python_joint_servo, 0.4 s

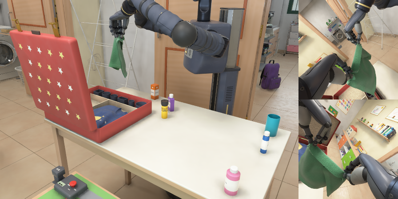R joints 101 37 -63 117 64 -93 62, 514 -79 365, 27 7 -96, 94 22 28, 0, tips 16 38 125, 21 52 126, 6 53 126, -13 47 122, -28 49 109. L joints 110 46 -77 102 106 -65 5, 514 84 363, 10 -15 -98, -54 82 -18, 0, tips 15 -38 125, 21 -52 126, 7 -53 126, -13 -47 121, -28 -49 110. Torso joints 584. Base. Camera 579 1333 533, -15 -91 -38, -99 17 0
right.servo_j([1.766, 0.642, -1.104, 2.042, 1.125, -1.624, 1.078])
right.gripper.move(0.000)
right.move_thumb(0.016, 0.038, 0.125)
right.move_index(0.021, 0.052, 0.126)
right.move_middle(0.006, 0.053, 0.126)
right.move_ring(-0.013, 0.047, 0.122)
right.move_little(-0.028, 0.049, 0.109)
left.servo_j([1.913, 0.801, -1.351, 1.776, 1.858, -1.137, 0.082])
left.gripper.move(0.000)
left.move_thumb(0.015, -0.038, 0.125)
left.move_index(0.021, -0.052, 0.126)
left.move_middle(0.007, -0.053, 0.126)
left.move_ring(-0.013, -0.047, 0.121)
left.move_little(-0.028, -0.049, 0.110)
torso.move(0.584)
base.move(0.000, 0.000, 0.000)

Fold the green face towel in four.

right.servo_j([1.846, 0.615, -1.050, 1.945, 1.171, -1.614, 0.980])
right.move_thumb(0.020, 0.076, 0.103)
right.move_index(0.019, 0.029, 0.115)
right.move_middle(0.005, 0.041, 0.120)
right.move_ring(-0.013, 0.048, 0.122)
left.servo_j([1.984, 0.765, -1.299, 1.680, 1.882, -1.197, 0.108])
left.move_thumb(0.020, -0.078, 0.102)
left.move_index(0.019, -0.028, 0.114)
left.move_middle(0.005, -0.040, 0.119)
